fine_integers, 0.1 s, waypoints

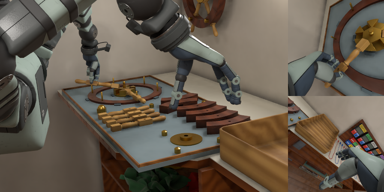R 441 -410 240, 0 1 -100, 100 7 0, 81, tips 13 -10 103, 18 89 104, 3 90 105, -11 90 102. L 257 552 67, -22 -31 -93, -24 -90 35, 13, tips 13 -26 104, 20 -52 105, 5 -51 105, -8 -35 47. Base. Camera 267 -1051 438, 11 96 -27, 99 -14 -7
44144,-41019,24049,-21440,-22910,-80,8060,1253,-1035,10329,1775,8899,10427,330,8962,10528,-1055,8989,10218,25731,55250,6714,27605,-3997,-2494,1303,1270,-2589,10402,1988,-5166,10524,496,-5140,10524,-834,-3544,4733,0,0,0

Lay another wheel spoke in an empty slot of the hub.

44119,-41005,24052,-21437,-22906,-93,8060,1251,-1032,10330,1776,8896,10428,329,8961,10529,-1056,8988,10219,25724,55257,6698,27990,-3427,-2431,54,1459,-4194,9854,1871,-4376,10276,461,-4340,10200,-830,-3456,4816,31,2,-2
